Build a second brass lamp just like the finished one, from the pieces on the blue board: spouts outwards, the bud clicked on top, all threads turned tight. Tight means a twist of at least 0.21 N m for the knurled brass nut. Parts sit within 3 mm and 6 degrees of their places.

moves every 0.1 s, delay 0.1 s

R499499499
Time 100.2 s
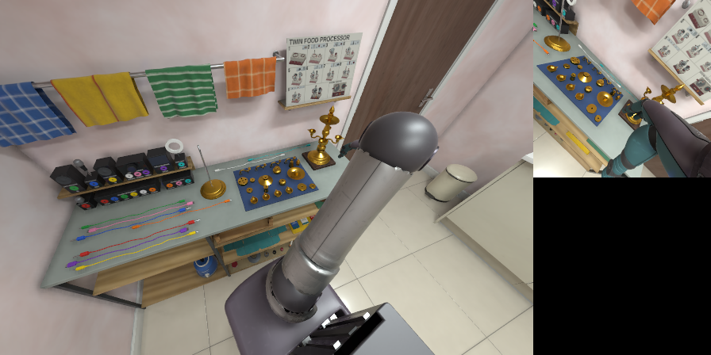C547 R585626390500600500448500585096t515488623i521606624m504606625r487607622l472604602e547541309

B505500496
B517500485
B534499471
B548498460
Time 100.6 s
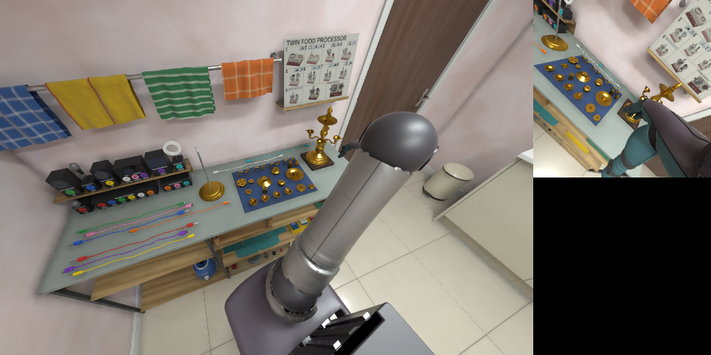C547 R585625391500600500448500585096t515488623i521606624m504606625r487607622l472604602e546541309

B555497454
B554497454
B546497460
B532498472
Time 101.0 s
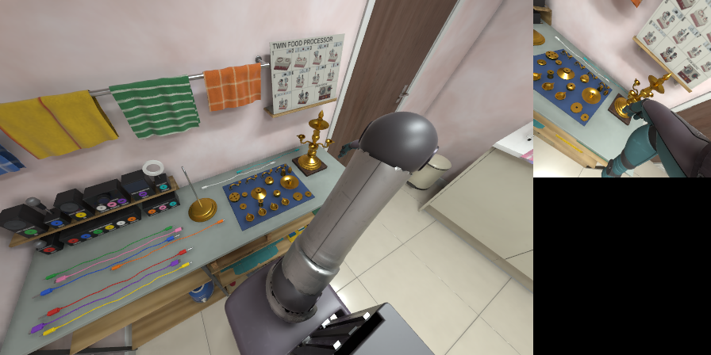C547 R585626390500600500448500585096t515488623i521606624m504606625r487607622l472604602e548541306

B515499486
hold
hold
hold
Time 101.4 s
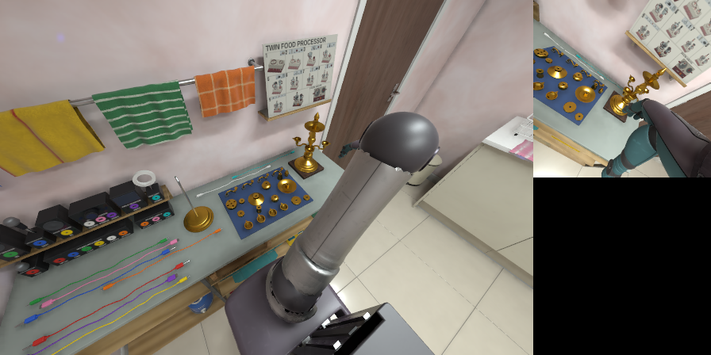C547 R585625389500600500448500585096t515488623i521606624m504606625r487607622l472604602e547541308

hold
hold
hold
hold
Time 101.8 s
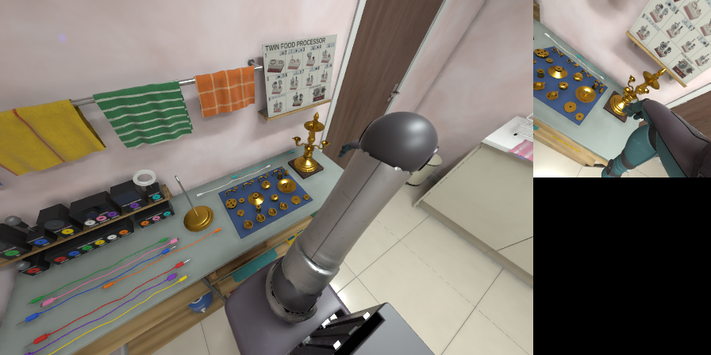C547 R585626390500600500448500585096t515488623i521606624m504606625r487607622l472604602e547541309

hold
hold
Ri498500500m500487500r500495501
Ri496500500m500461491r500472499l501485506
Ri495500500m501444468r501440477l505454502
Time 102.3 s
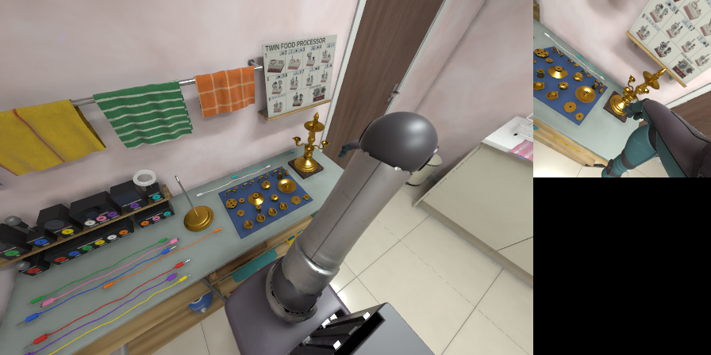C547 R585625390500600500448500585095t515488623i519606624m504590624r487598623l472601604e547541309

Rm502453454r502441452l507437478
Ri498500500m502477460r505466447l506453454
Rm501494479r503492468l504481457
Rm501499492r500500492l500500479
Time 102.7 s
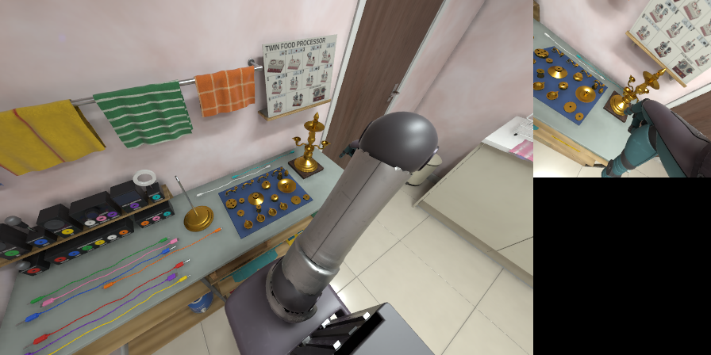C547 R585625390500600500448500585072t515488623i516605624m506544576r490540569l478538567e547541309

Rr500500498l501500496
R496501499500501500500t500509501i500491501m500500499r499500498l501500497
R489505500499505500500t500512501i500489501
R478510502499510499500t500514501i500490501
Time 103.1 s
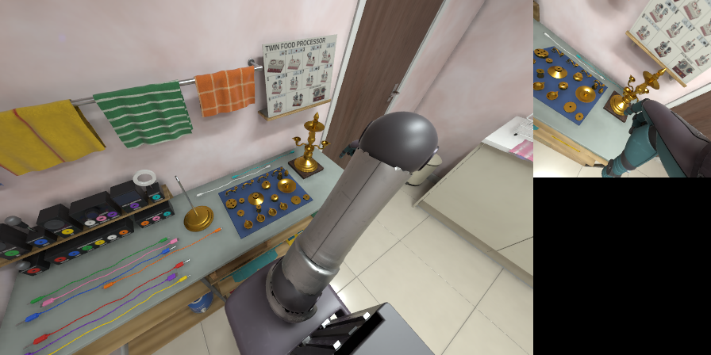C547 R585626390500600500448500585064t515493624i516600625m506544574r490540567l479539561e547541309

R467517503498516499500t500505500i500494500
R457522504497521498500t500503501i500495501
R452525505497524498500t500512501i500486501m500500498r500501498l500500499
R449526505496525498500t500505500i500496500m500499500r500500499l500501500
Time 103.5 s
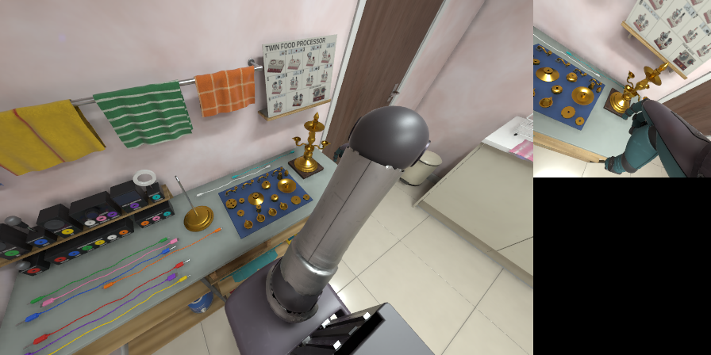C547 R575631391501600497463503593051t515502625i516591626m506544574r490540567l479539560e541538308

R448527505496525499500t500512500i500489500m500500498r500501498l500501499
R448528505496525499500t500495499i500507499m500500501r500500501l500500501
R448528506497525499500
R449528506497525499500
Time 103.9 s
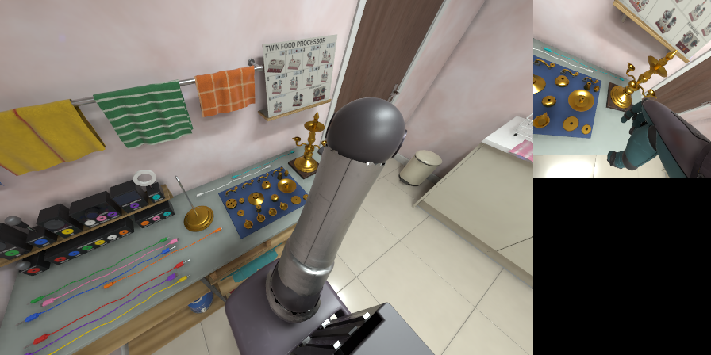C547 R560640393500600492489508599040t515509625i516585626m506543573r490540566l478539559e531535307

R448527506497526500500
R448527506496526500500
R448528506496526501500
R449527506496526501500
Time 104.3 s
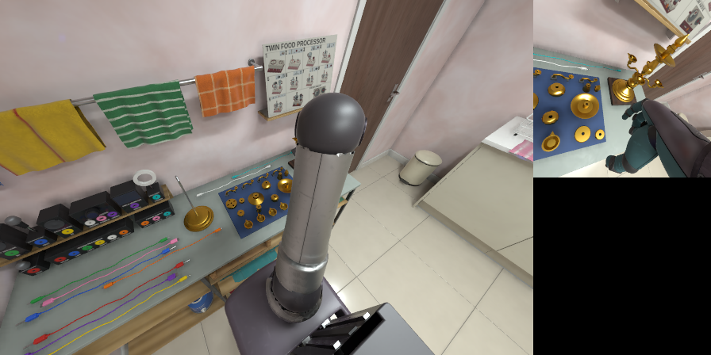C547 R544648395498599488516512598048t515504624i516590625m506543574r490540566l478539560e520535311

R449528505497526501500
R449527506497526501500
R449527506497526501500
R449526506497526501500
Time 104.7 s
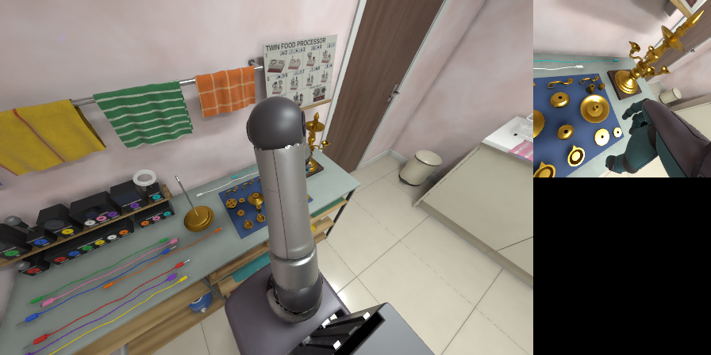C547 R528657396493599485541516590048t515504624i516590625m506543574r490540566l478539560e501540318

R449526506497526501500
R449527505497526502500
R449527505498525502500
R449528505498525503500
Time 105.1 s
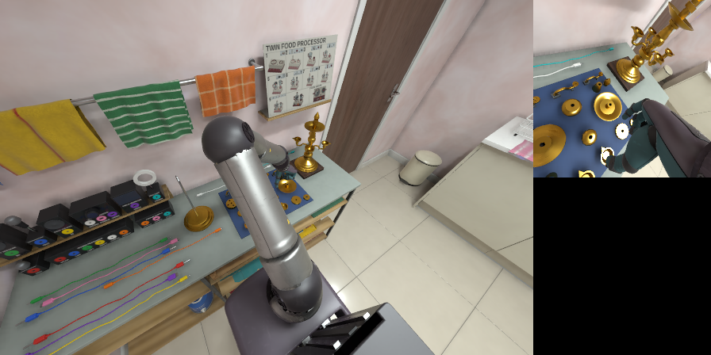C547 R513666398487598485564520574048t515504624i516590625m506543574r490540566l478539560e478550322

R450528505498526503500
R450528505498526503500
R452529504498525503500
R457529503498522503500
